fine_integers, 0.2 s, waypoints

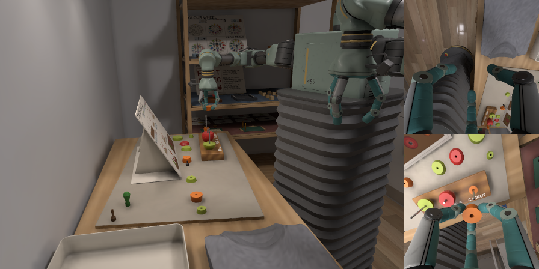R 222 -566 1002, 0 0 -100, -97 -23 0, 28, tips 0 -22 147, 20 12 147, -19 11 147. L 347 260 1141, 0 0 -100, 98 17 0, 66, tips 0 41 146, 36 -21 146, -35 -20 146. Base. Camera 948 644 1306, -47 -83 -30, -87 50 -3
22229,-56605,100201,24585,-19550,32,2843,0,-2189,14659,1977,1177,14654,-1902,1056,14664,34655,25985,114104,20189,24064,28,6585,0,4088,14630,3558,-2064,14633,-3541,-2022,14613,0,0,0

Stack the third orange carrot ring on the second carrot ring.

22544,-57283,99349,24585,-19552,31,1330,0,-1659,14470,1335,836,14364,-1303,704,14439,34671,25979,114100,20184,24058,17,6593,0,4097,14629,3517,-2063,14637,-3525,-1972,14615,1,3,4
